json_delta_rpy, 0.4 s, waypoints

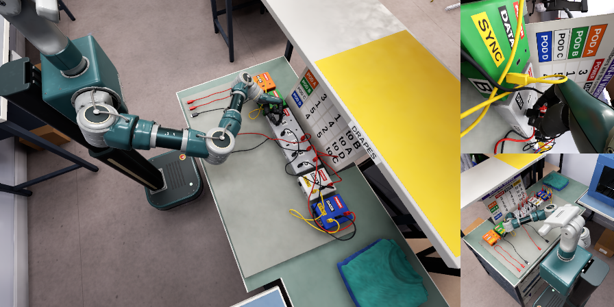R 648 -188 894, 0 -76 -65, 100 -5 6, 2, tips 12 36 123, 15 61 127, 7 45 63, -10 43 56, -22 41 51. Base. Camera 324 -592 1723, 9 37 -92, 93 -35 -5

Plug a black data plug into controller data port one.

{"arm": {"position": {"x": -6.7, "y": -2.8, "z": -8.8}, "rotation": {"roll": -0.1, "pitch": 0.7, "yaw": -0.1}, "grip": 0.00, "thumb": {"thumb_x": 7.7, "thumb_y": 33.4, "thumb_z": -16.9}, "index": {"index_x": 7.9, "index_y": -39.0, "index_z": -21.0}, "middle": {"middle_x": 0.0, "middle_y": 0.0, "middle_z": -0.1}, "ring": {"ring_x": -0.2, "ring_y": 0.2, "ring_z": 0.8}, "little": {"little_x": 1.1, "little_y": -1.4, "little_z": 1.4}}, "base": {"forward": -0.1, "left": -0.3, "turn_left": 0.0}}
